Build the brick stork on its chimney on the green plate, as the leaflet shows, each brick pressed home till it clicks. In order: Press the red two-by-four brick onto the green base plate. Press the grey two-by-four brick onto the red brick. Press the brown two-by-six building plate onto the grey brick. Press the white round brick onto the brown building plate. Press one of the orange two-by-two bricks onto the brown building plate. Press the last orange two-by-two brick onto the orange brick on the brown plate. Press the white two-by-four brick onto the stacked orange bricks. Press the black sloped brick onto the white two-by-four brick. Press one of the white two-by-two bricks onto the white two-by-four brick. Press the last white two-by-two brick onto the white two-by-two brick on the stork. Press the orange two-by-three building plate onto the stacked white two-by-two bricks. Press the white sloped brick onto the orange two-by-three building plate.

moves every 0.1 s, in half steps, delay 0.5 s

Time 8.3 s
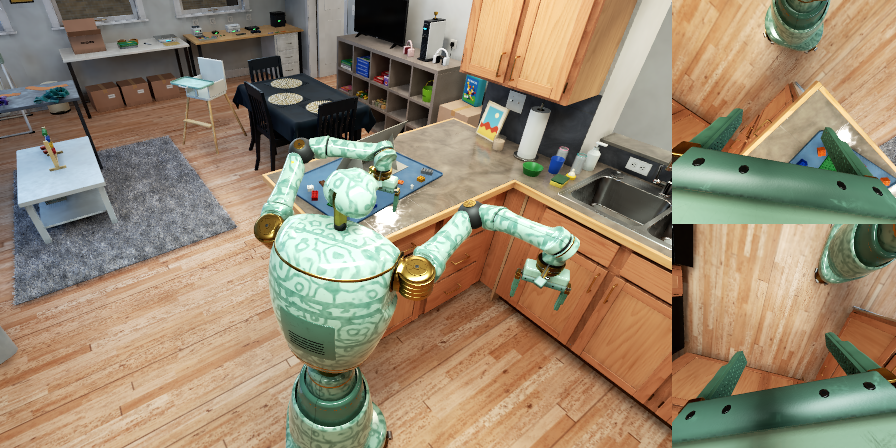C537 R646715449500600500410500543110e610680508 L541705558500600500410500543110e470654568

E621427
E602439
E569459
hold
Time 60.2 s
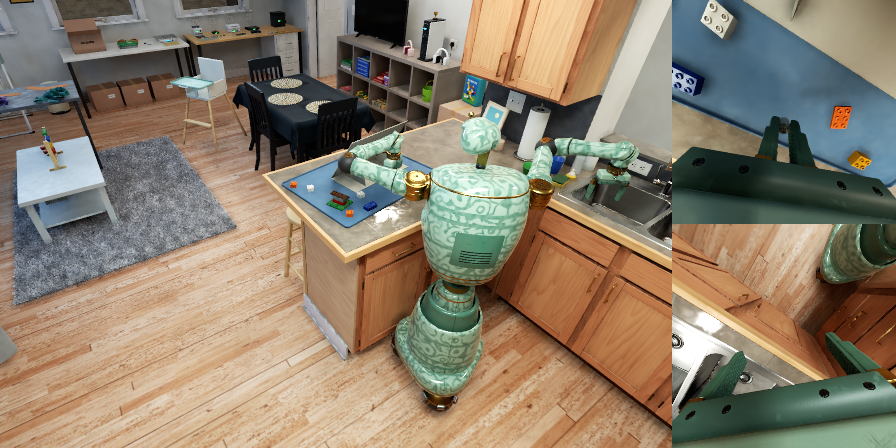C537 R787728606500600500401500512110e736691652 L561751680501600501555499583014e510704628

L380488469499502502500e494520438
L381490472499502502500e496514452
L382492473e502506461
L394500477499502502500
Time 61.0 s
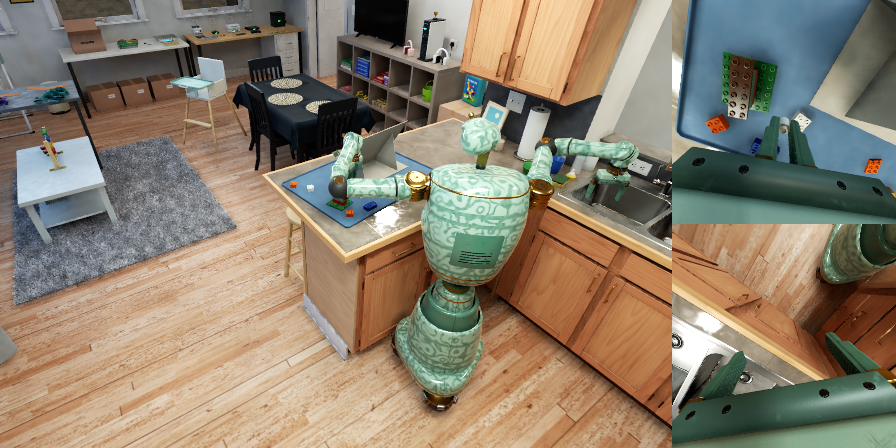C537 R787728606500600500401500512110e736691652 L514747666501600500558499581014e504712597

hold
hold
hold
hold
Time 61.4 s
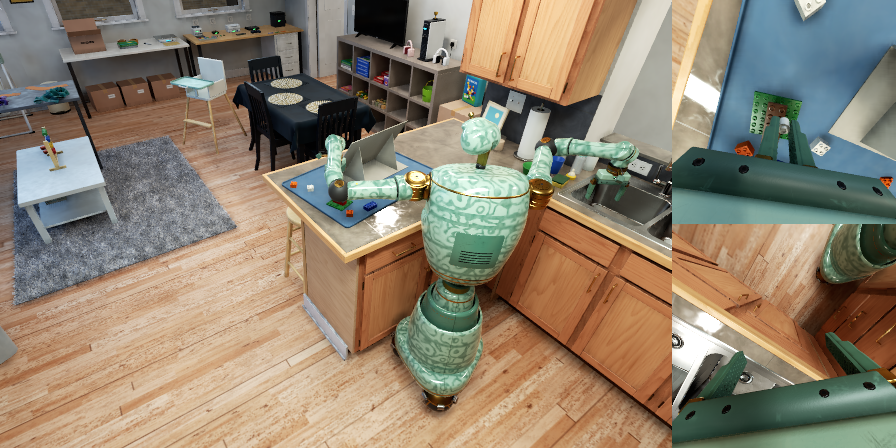C537 R787728606500600500401500512110e736691652 L498750663501600500559500581014e504712593

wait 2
L498504499
L497508500499502502500
L497510500
L499508502
L498504499
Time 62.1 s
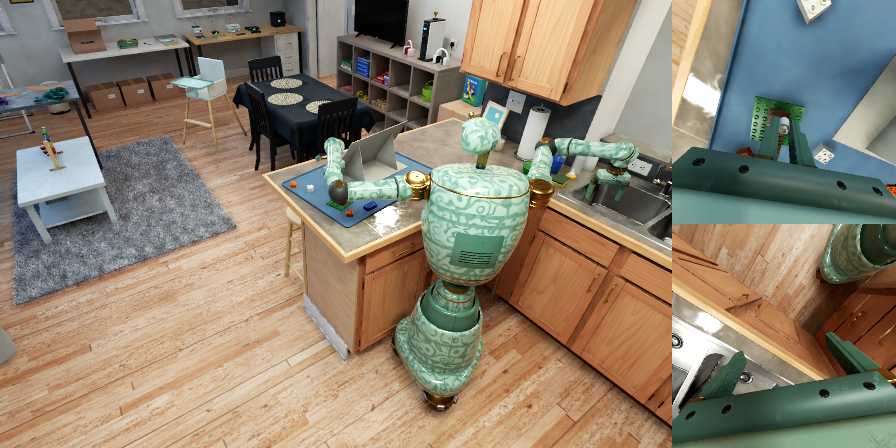C537 R787728606500600500401500512110e735691652 L498751663500600500559500581014e504712593

hold
L500500497
L504500498
L502500501
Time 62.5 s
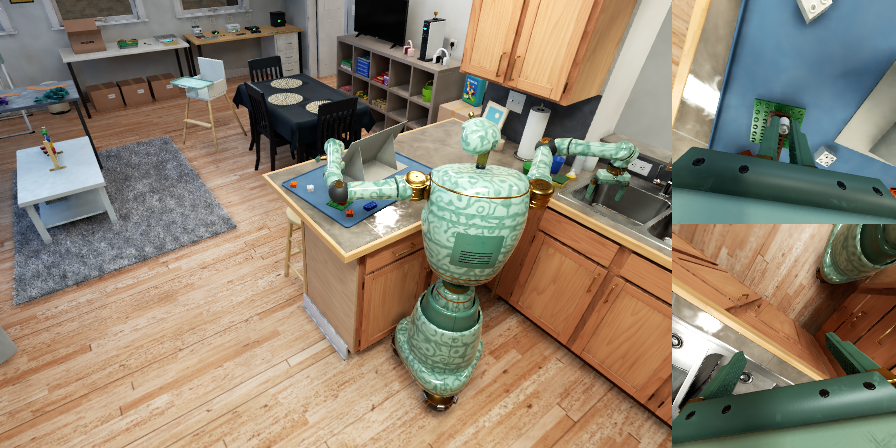C537 R787728606500600500401500512110e735691652 L498753663499600499560501580014e504712593

L499500504
L497500500
L499500494
L501500496
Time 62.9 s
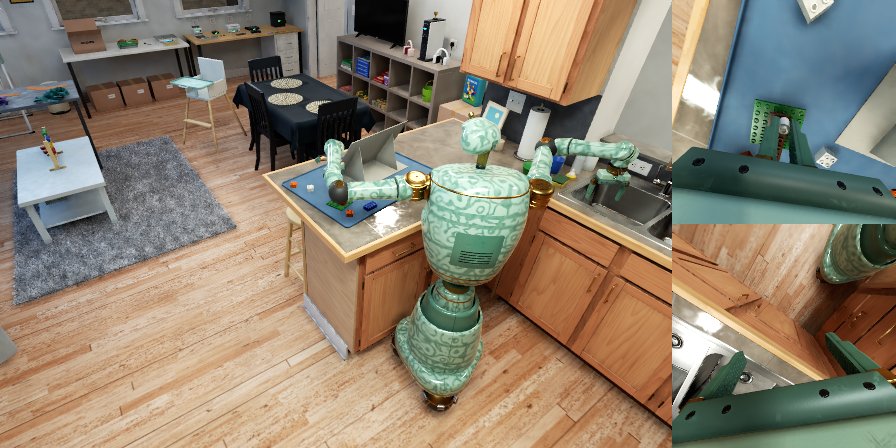C537 R787728606500600500401500512110e735691652 L498754663499600499560501580014e504712593

L504500501
L500500503
L496502502
hold
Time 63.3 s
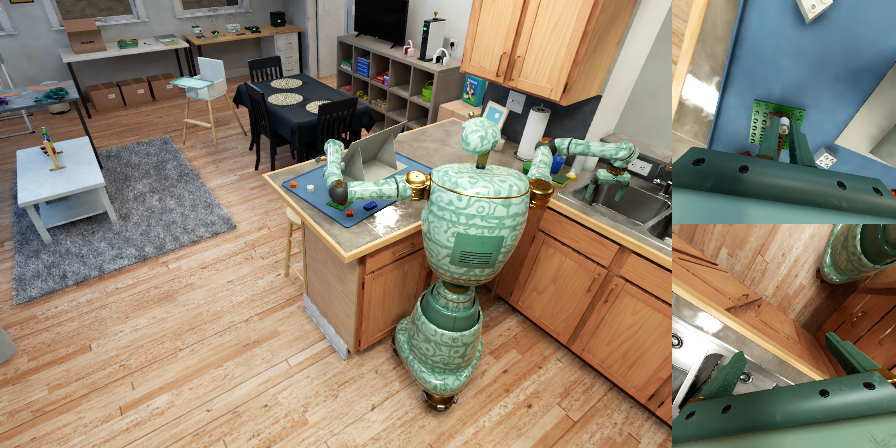C537 R787728606500600500401500512110e735691652 L498754663499600499560501580014e504712593

L501502498
L502504497
L501508498
hold
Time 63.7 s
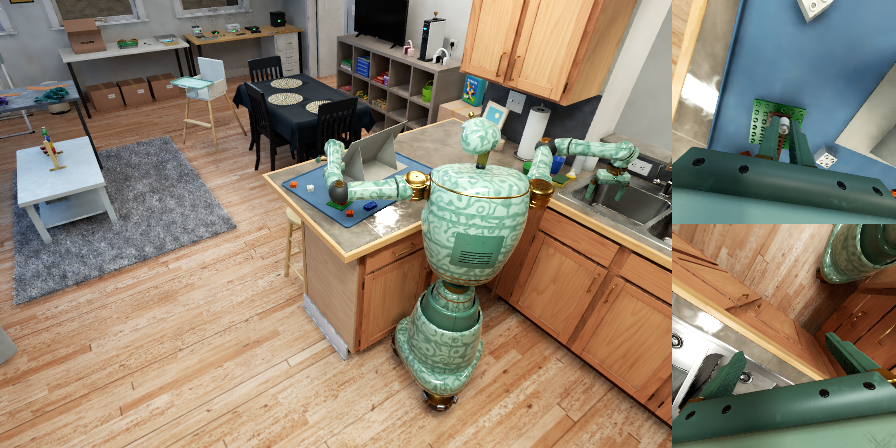C537 R787728606500600500401500512110e735691652 L498754663499600499560501580014e504712593

hold
L501500498
hold
L501498498
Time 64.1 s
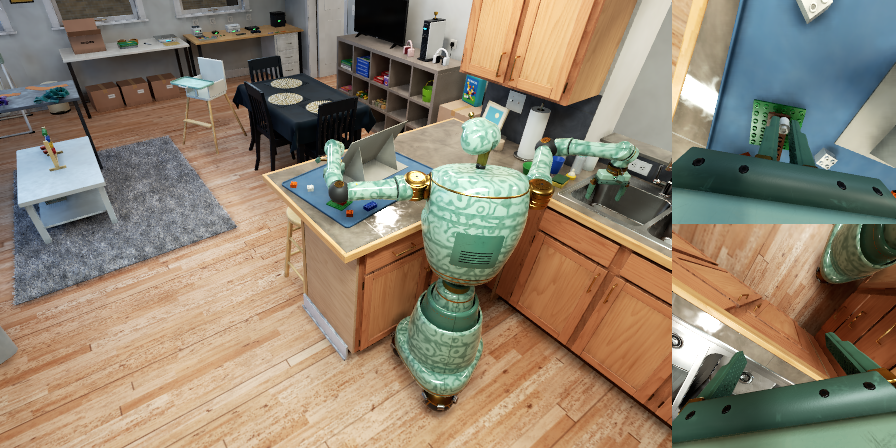C537 R787728606500600500401500512110e735691652 L498755663499600500560501580014e504712593

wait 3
L501500498500500500536
hold
L498498499
hold
L500490500
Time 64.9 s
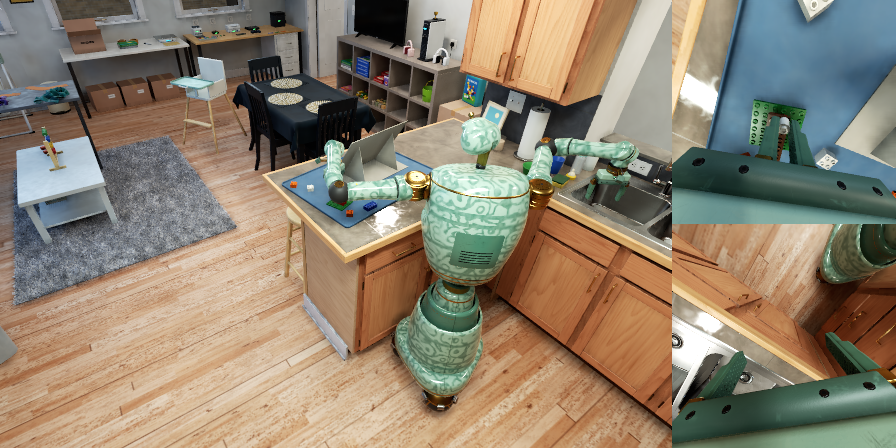C537 R787728606500600500401500512110e736691652 L498755663499600499560501580014e504712593

L501474498
L503458492500494500500
L511450483500484500500
L523458463500472500500
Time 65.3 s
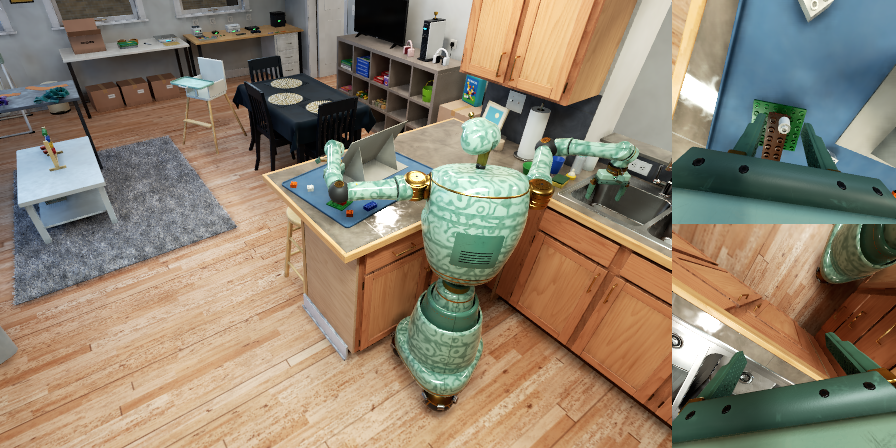C537 R787728606500600500401500512110e736691652 L498755663499600499560501580050e504712593

L534480438500460500500e508488440
L545504418500452500500e514498415
L552524406498450499500e522518409
L553540407500456497500e529536409
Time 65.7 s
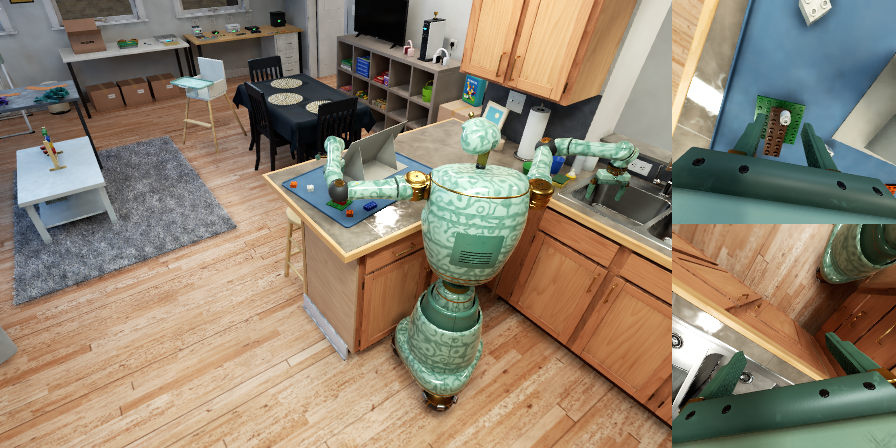C537 R787728606500600500401500512110e735691652 L499746661499600500553501585050e504710592

L546546417500464497500e534542415
L534546438501476498500
L520542467
L508530489498498499500
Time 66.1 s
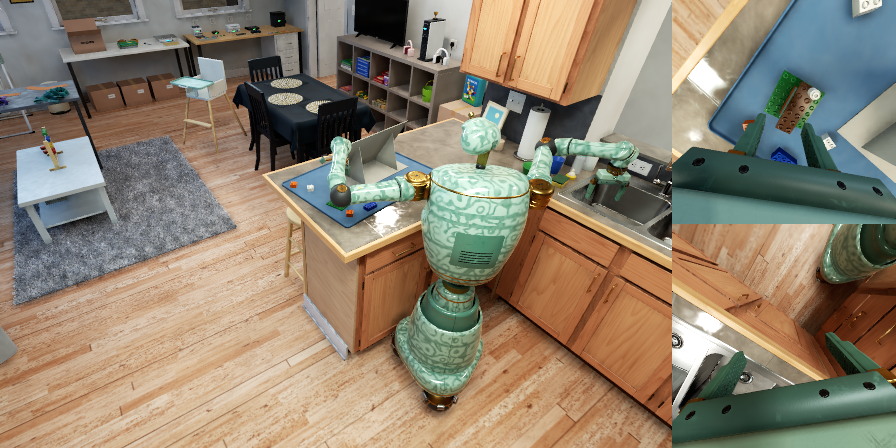C537 R787728606500600500401500512110e735692652 L508746646499600500525500597050e507711577

L502516497
hold
hold
hold
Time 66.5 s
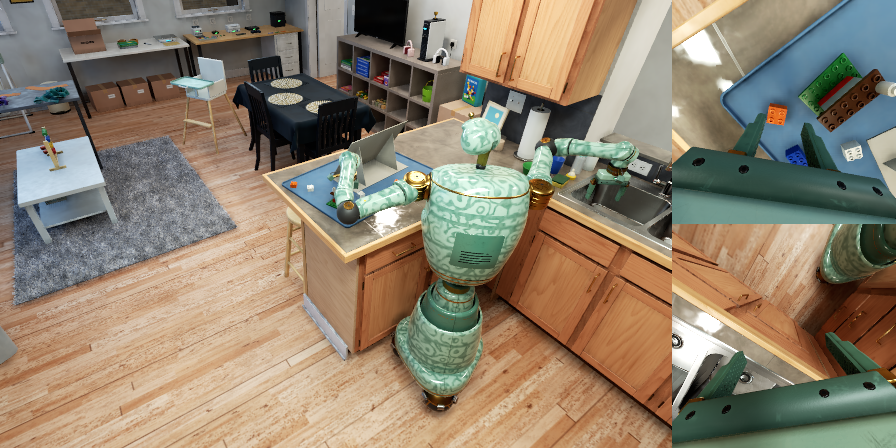C537 R787728606500600500401500512110e736692652 L515756633499600501507499600050e513719563

hold
hold
hold
L504510495
L506522492500498500500
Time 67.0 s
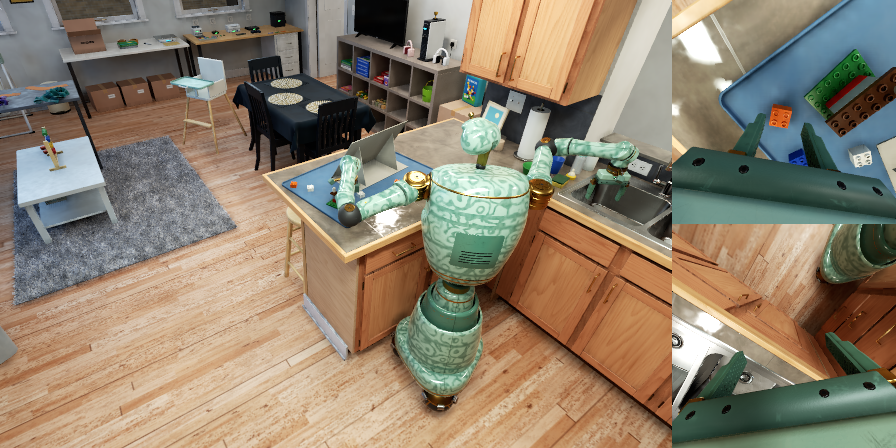C537 R787728606500600500401500512110e736691652 L516758632500600500507500600050e514719562

L506534492500496497500
L504542495e508524493
L501538498e506522495
L500526500e507518498
L501512498e504510498
Le501502498
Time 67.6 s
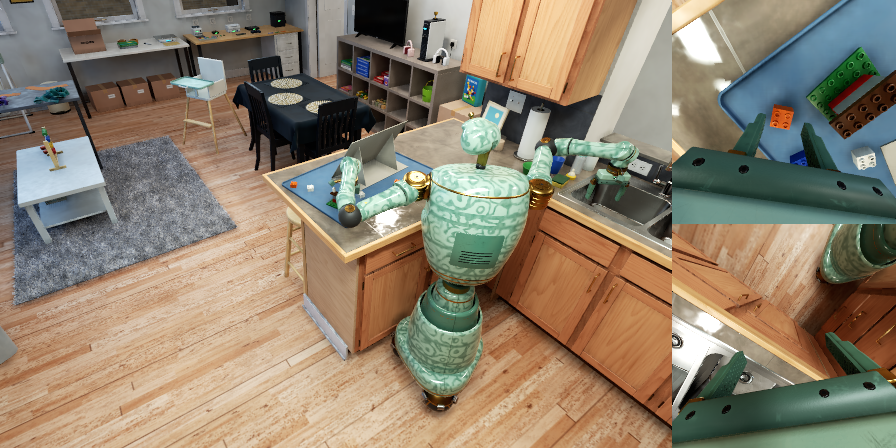C537 R787728606500600500401500512110e736691652 L516761631500600500506500600050e515721561

hold
L500500500
L500500500500500500460
L500500500500500500460
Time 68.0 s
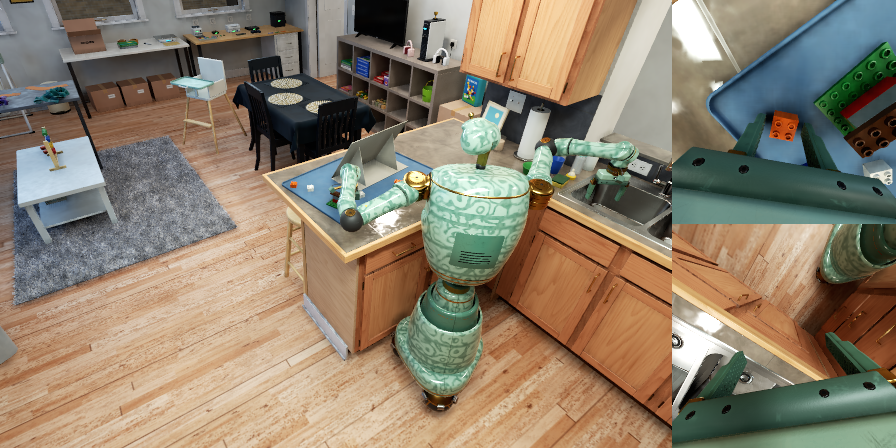C537 R787728606500600500401500512110e736691652 L517769631501600500505500600050e516725560

L500498500500500500469
hold
L500496500
L500484500
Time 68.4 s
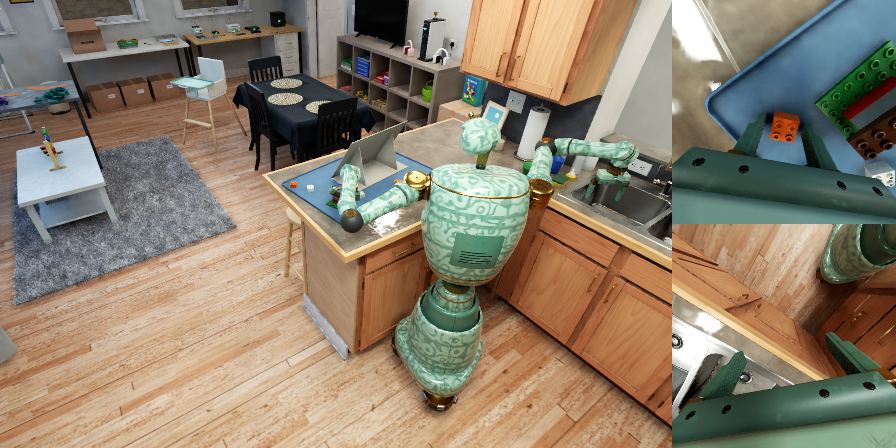C537 R787728606500600500401500512110e736692652 L517769631501600500505500600045e516725560

L500464500
L498440506500506500500
L495426519500516500500
L487432543500530500500
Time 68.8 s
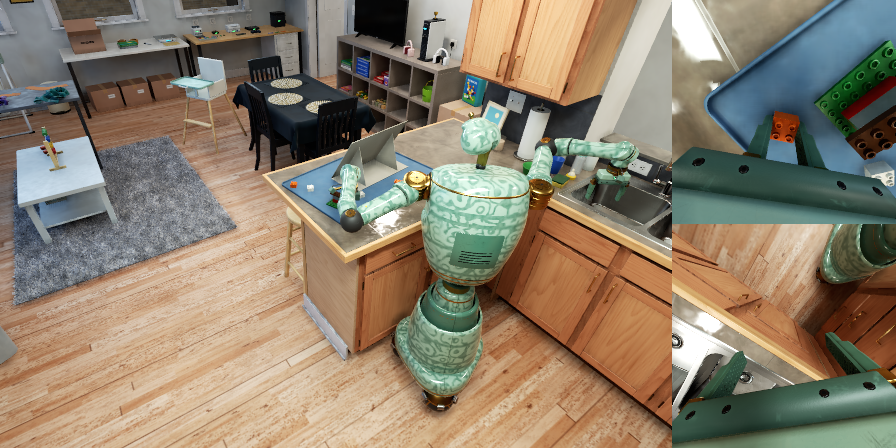C537 R787728606500600500401500512110e736691652 L517768631501600500505500600031e516725560

L478446566500540500500e465460569
L468462581500546500500e467468580
L463474588502548501500e473472582
L470488575502544501500e481482571
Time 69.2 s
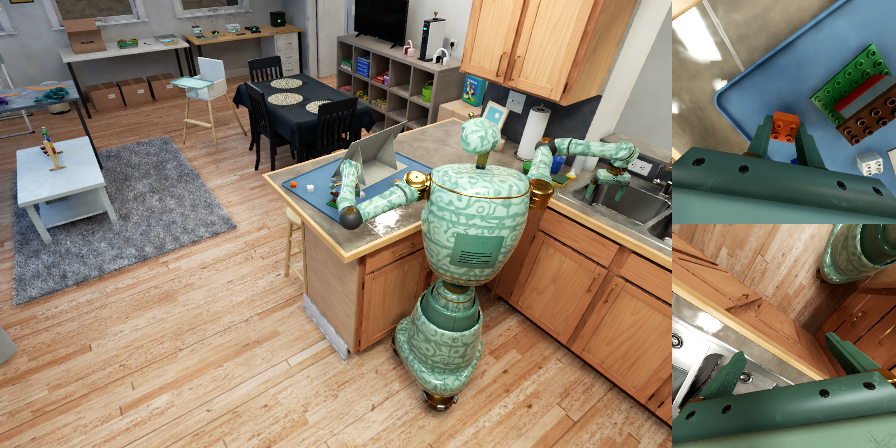C537 R787728606500600500401500512110e736692652 L516759632501600500509500600031e513719563

L480502555503538502500e490490553
L490518530503524502500
L496528512502510501500
L499522502
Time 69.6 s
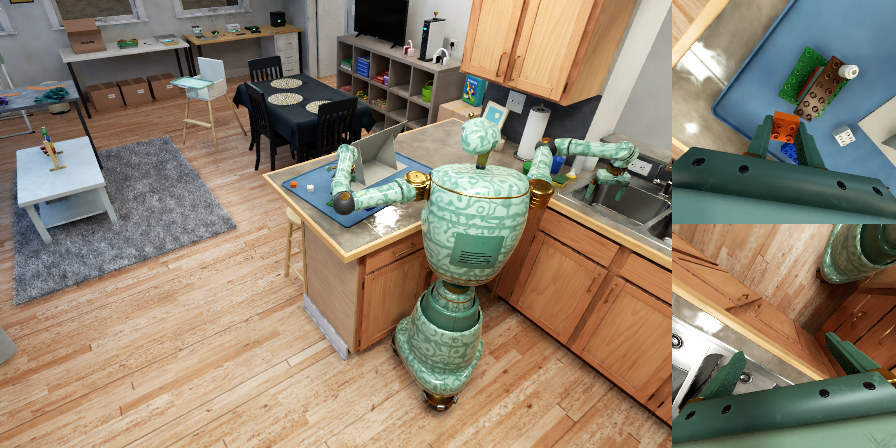C537 R787728606500600500401500512110e736691652 L511748647501600499538500593031e506711580

hold
hold
hold
hold
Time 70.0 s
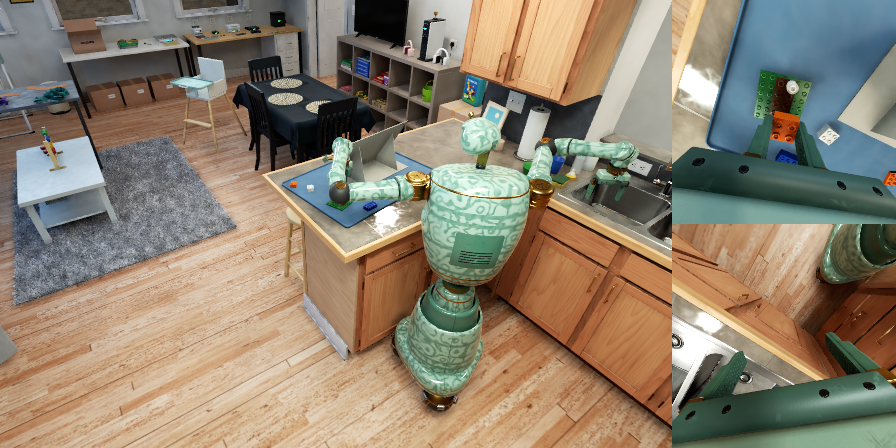C537 R787728606500600500401500512110e736691652 L507750657500600500558500581031e505710586

hold
hold
L495502496
L489506494497498500500
L488506493
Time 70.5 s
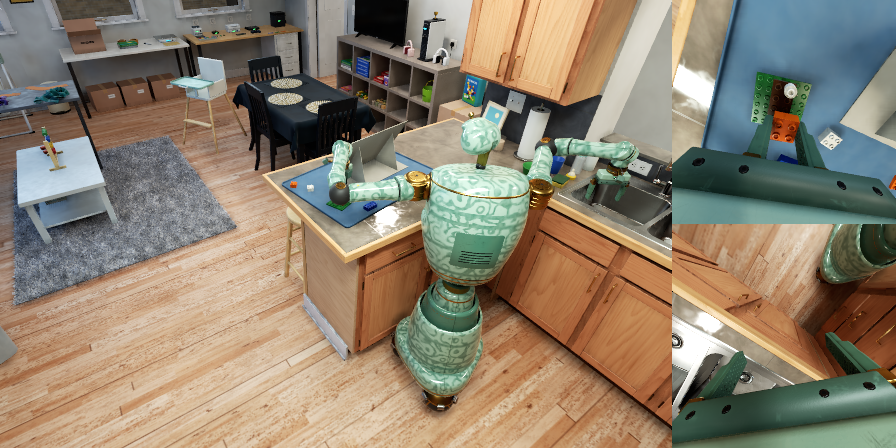C537 R787728606500600500401500512110e736691652 L507752657500600500558500581031e505710586

L489506494498500499500
L492508497498500499500
L497510498
hold
L500502497
L501500498
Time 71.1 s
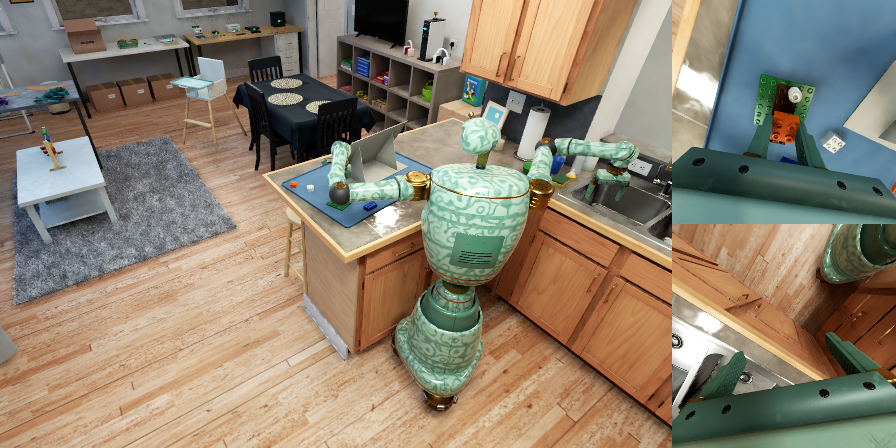C537 R787728606500600500401500512110e736691652 L505753656500600499558501582031e505710586

L504500501
L500500503
L496500502
L497500498
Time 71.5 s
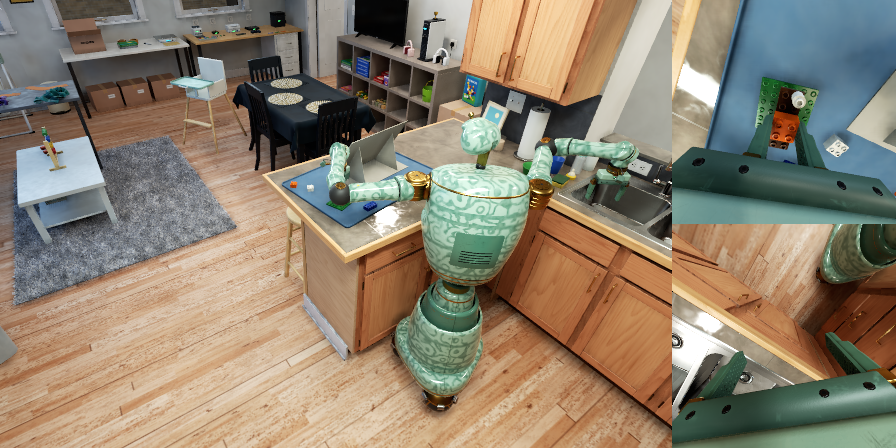C537 R787728606500600500401500512110e736691652 L504755656501600498558501582031e505710585

L502500494
L503500500
L502502504
hold
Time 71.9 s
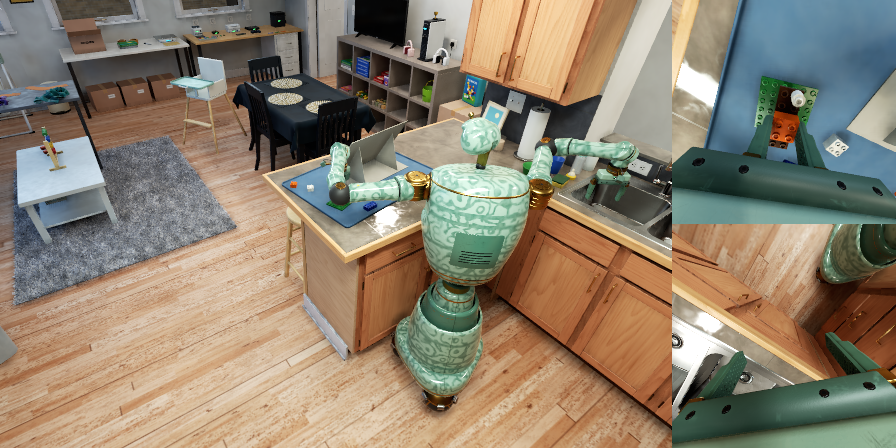C537 R787728606500600500401500512110e736691652 L504755656501600498558501582031e505710586

L498504499
L498510499
L498516499
L498516499
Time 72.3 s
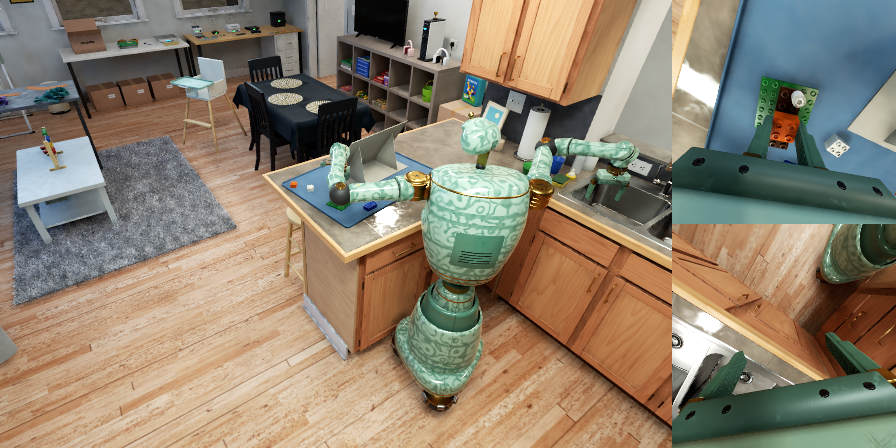C537 R787728606500600500401500512110e735691652 L505755656501600498558501582031e505710586

L498516499
hold
hold
L498508499
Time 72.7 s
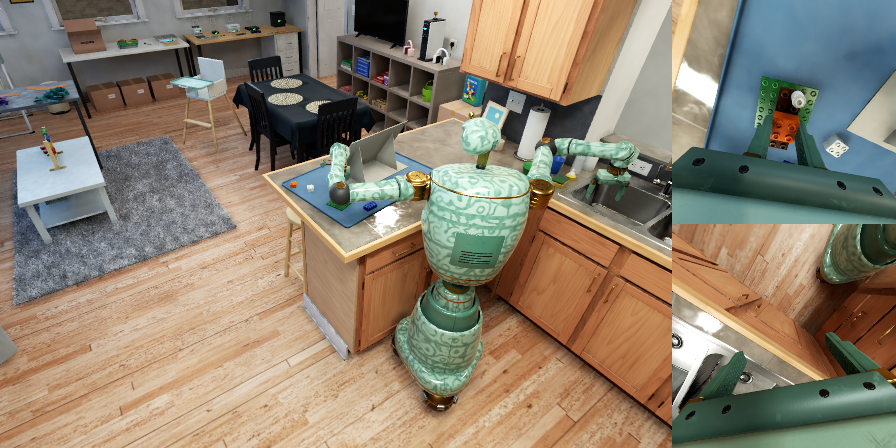C537 R787728606500600500401500512110e736691652 L505756656501600498558501582031e505710585

L498502499
L498500499
hold
hold
hold
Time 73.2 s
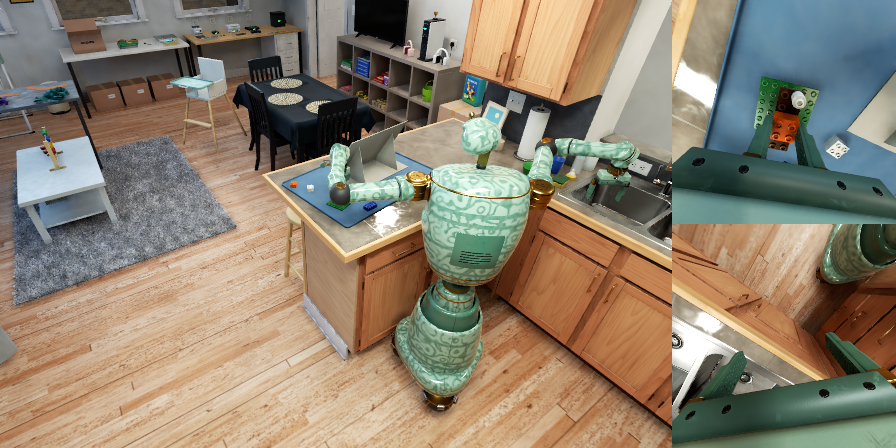C537 R787728606500600500401500512110e736692652 L505756656500600499558501582031e505710585

hold
hold
hold
L498502499500500500519
hold
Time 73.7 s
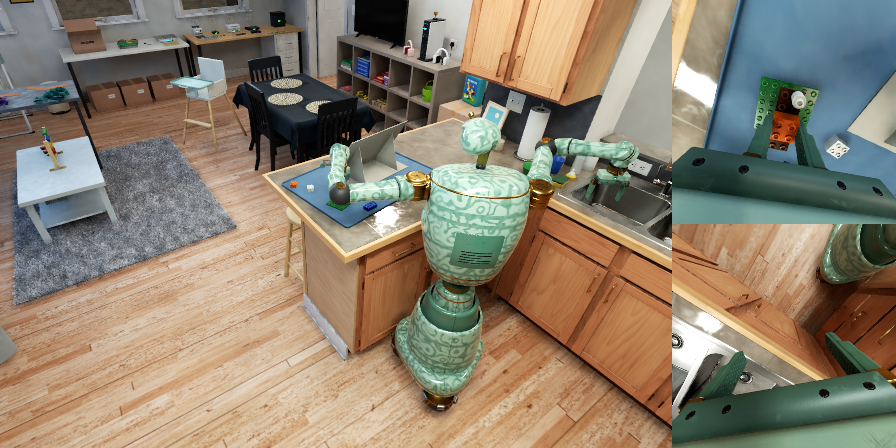C537 R787728606500600500401500512110e736691652 L505756656501600498558501582031e505710585

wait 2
L501488498
L501470498
L500452500500486500500e498496509
L497440500500460500500e498496516
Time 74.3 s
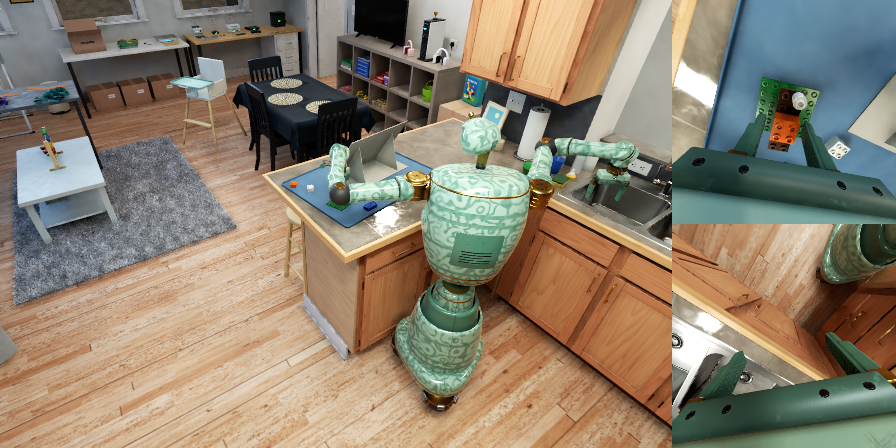C537 R787728606500600500401500512110e736691652 L504756656501600498558501582050e505710585

L492444501500454500500
L483460502498470499500
L483478502498488499500
L490492500
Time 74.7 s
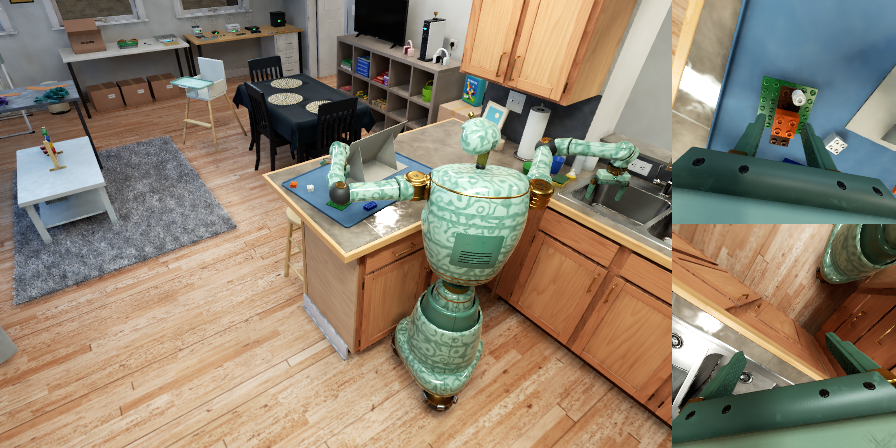C537 R787728606500600500401500512110e736691652 L504749656501600499551501586050e505709586

hold
L500498500
hold
B498502500
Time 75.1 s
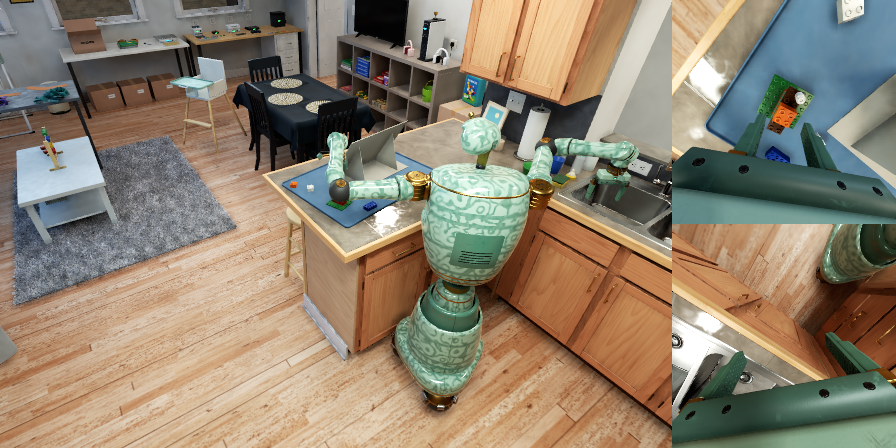C537 R787728606500600500401500512110e735691652 L502741656502600498534501594050e505707588

B493506499
B485512497
B478519496
B472524495
B468528494
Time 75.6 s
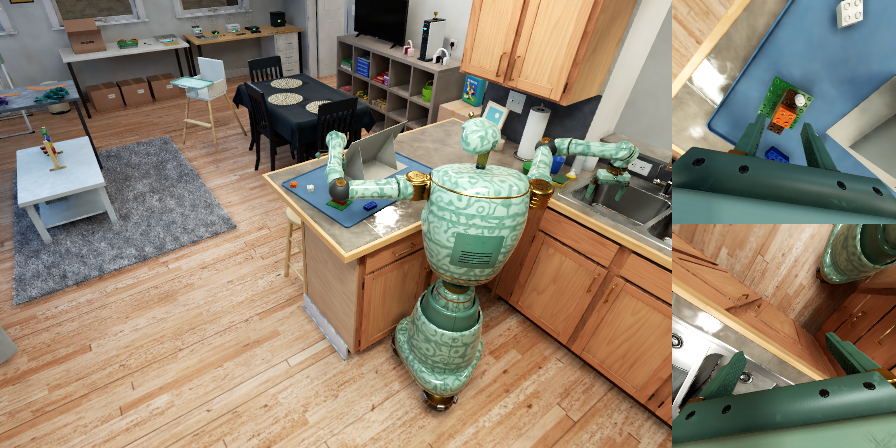C537 R787728606500600500401500512110e735691652 L501741656502600498534501594050e504707588

B467529494
B467529494
B469527494
B472524495
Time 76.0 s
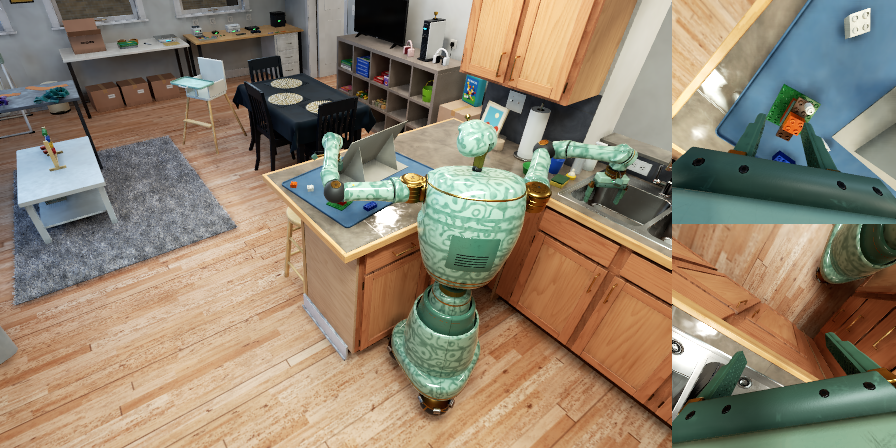C537 R779728596500600500401500513110e728691643 L494741650501600498535501594050e496707582

B478519496
B485513498
hold
hold
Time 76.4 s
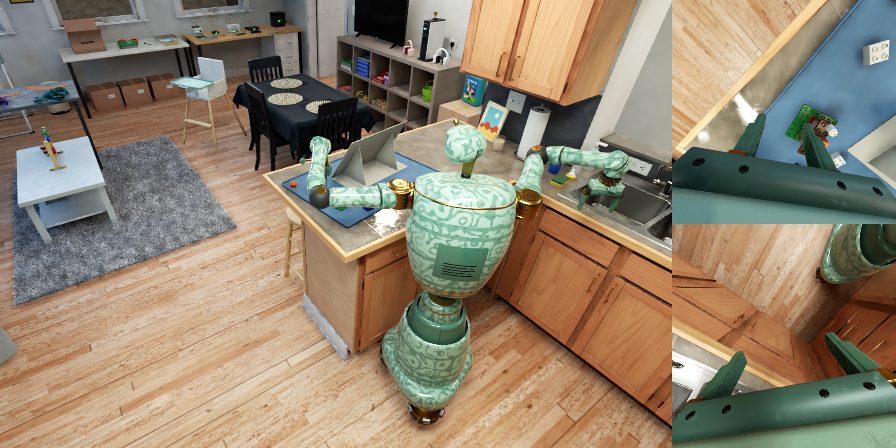C537 R765728581500600500401500515110e715691629 L481741640502600498536501593050e482707572

hold
hold
hold
hold
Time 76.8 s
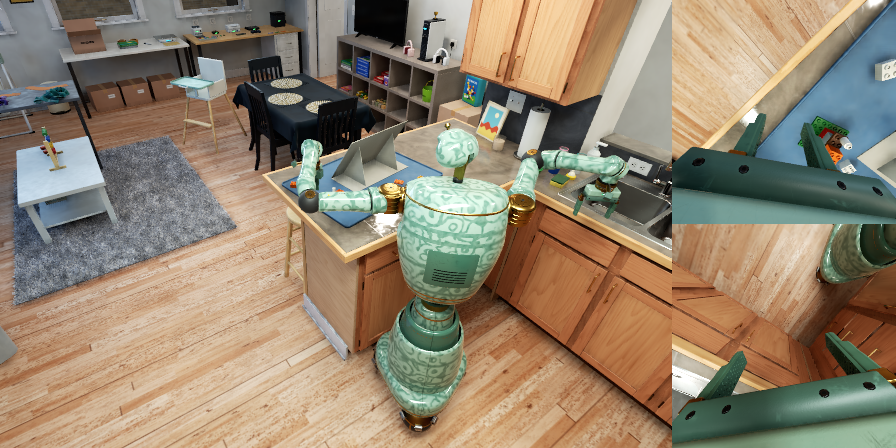C537 R758728574501600500401500515110e709691623 L474741635502600498537501593050e476707567

hold
hold
B498501498
B495503494
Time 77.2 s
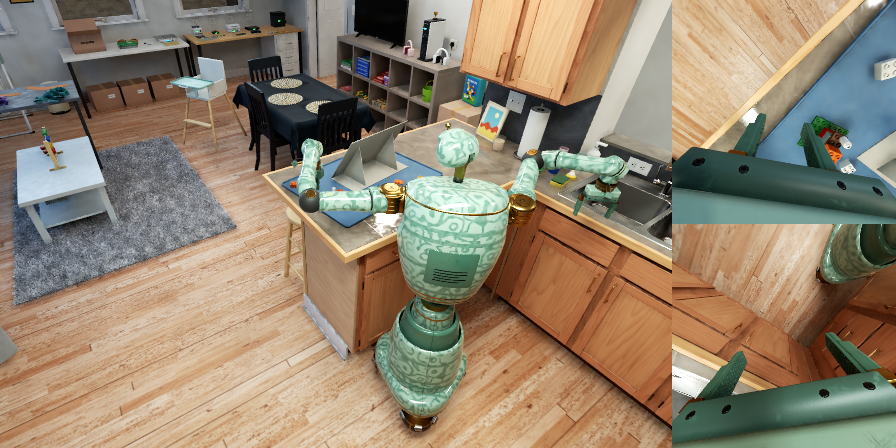C537 R758728575500600500401500515110e709691623 L475741635502600498537501593050e476707568

B490506489
B486509483
B482512478
B477515474
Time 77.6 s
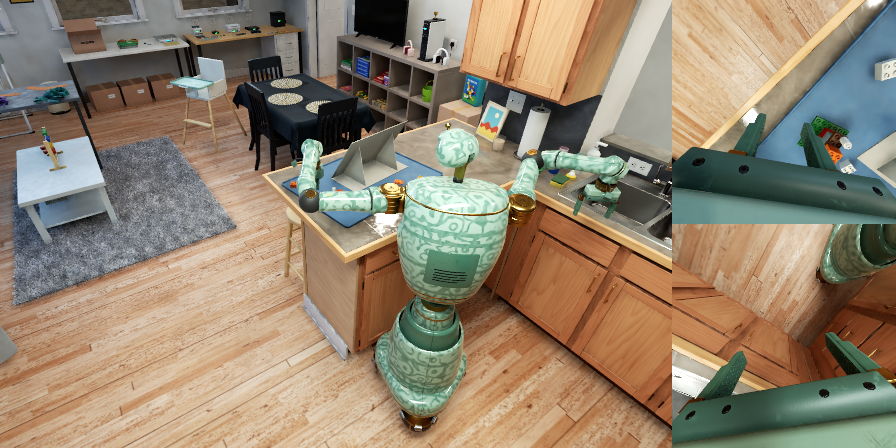C537 R758728574500600500401500515110e709691623 L475741636502600498537501593050e476707568

B473518469
B470520465
B467522461
B464524457
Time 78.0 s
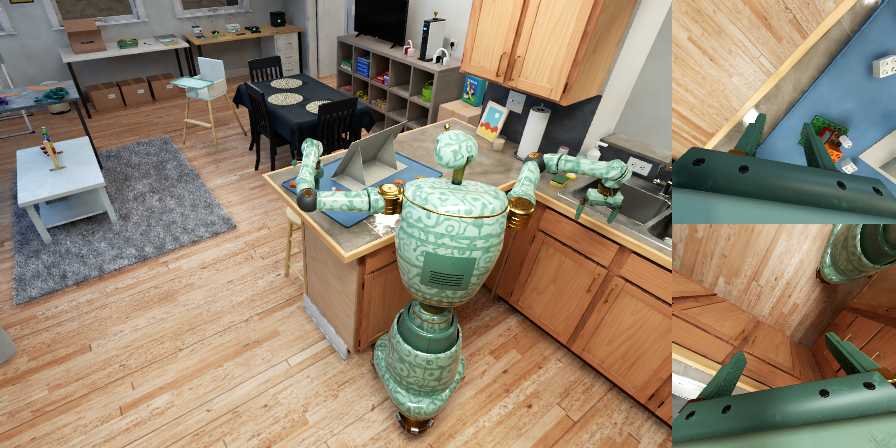C537 R755728562500600500402500520110e708691613 L475741637501600498542501591050e472707569

B462526453
B459528451
B457530449
B455531447
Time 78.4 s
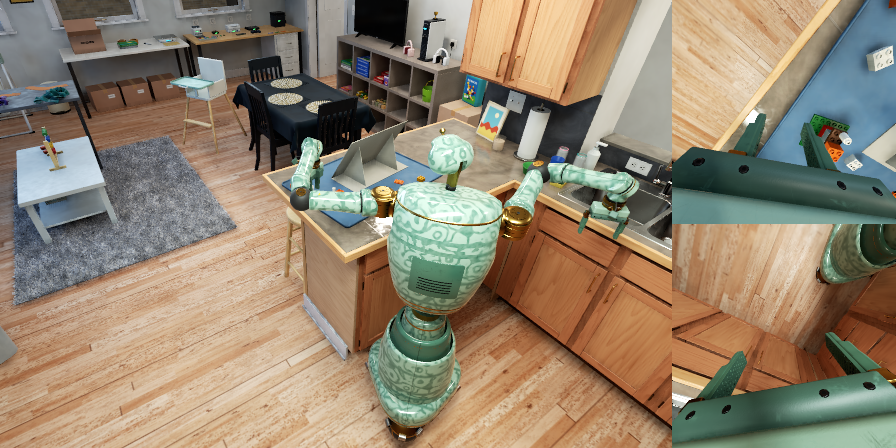C537 R746728536500600500405500530110e704691592 L474741639501600498551501586050e465707572

B454532445
B454532445
B454532444
B453532444
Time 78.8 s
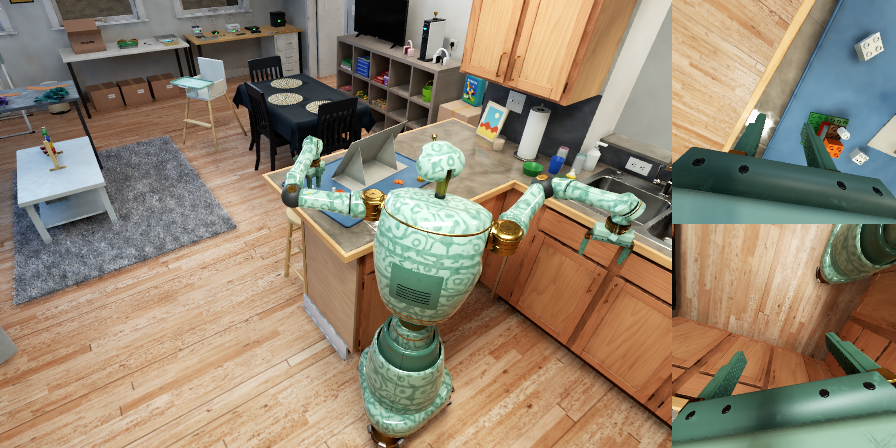C537 R728728502500600500410500544110e694691563 L475741643501600498563501578050e455707578

B453532444
B454532446
B456531447
B458529449
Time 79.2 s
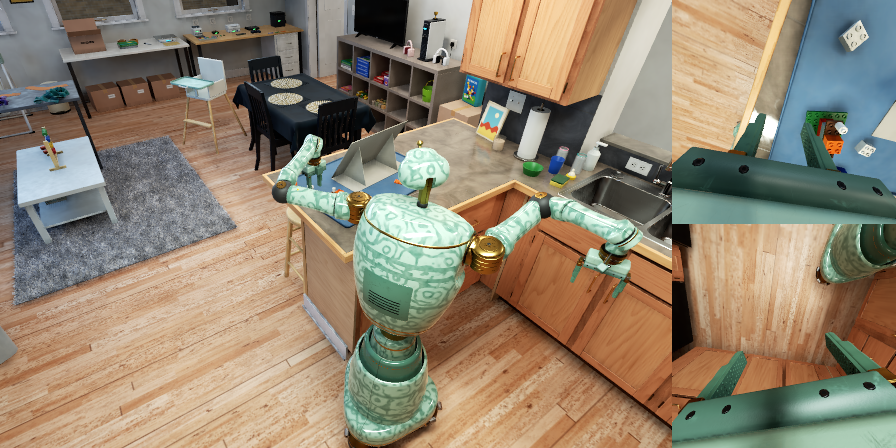C537 R701728466500600500418500558110e679691532 L475741647500600498575501566050e445707586

B460527452
B462526455
B464524458
B467522461
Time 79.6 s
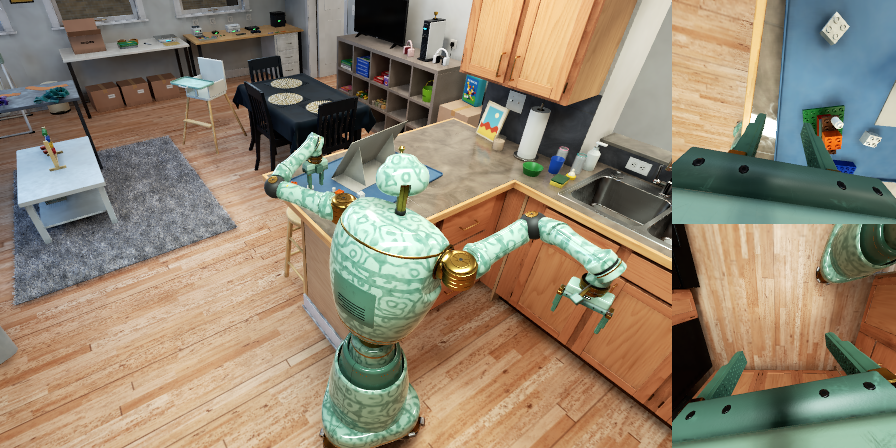C537 R670728435500600500429500571110e658691504 L476741651500600498585501553050e437707596

B471520465
B475517470
B478514475
B482511479
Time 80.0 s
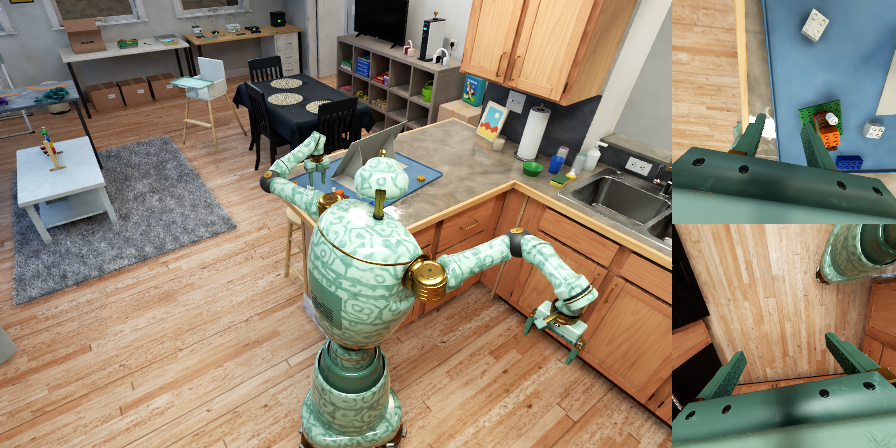C537 R640728414500600500440500580110e638691483 L478741655500600498591501541050e432707605

B486509484
B491506489
B496503495
hold
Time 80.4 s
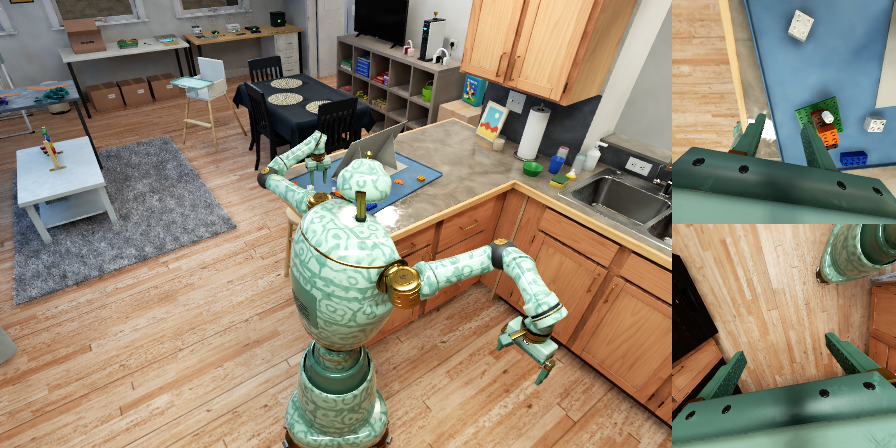C537 R618728402500600500447500585110e622691471 L479741657500600498595501532050e429707612

hold
hold
hold
L489504512500498500500
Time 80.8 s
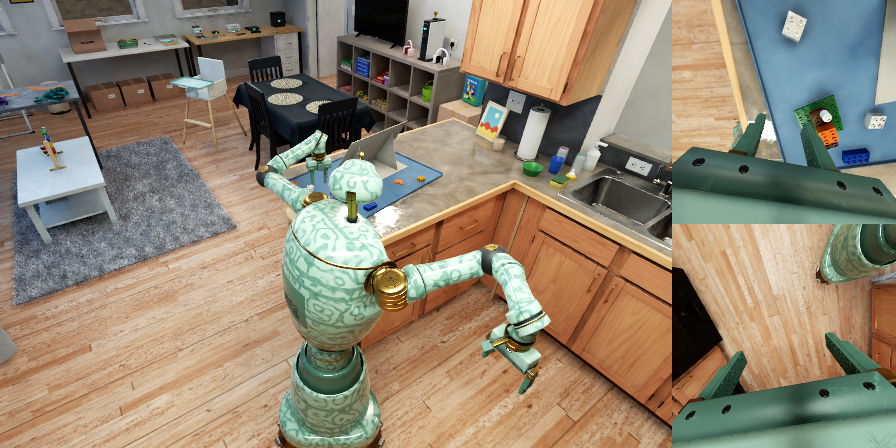C537 R609728398501600500450500587110e616691467 L480741658500600498596501529050e428707615

L477512528500490500500
L460520549500464500500
L446526566502440499500
L435530579502426499500
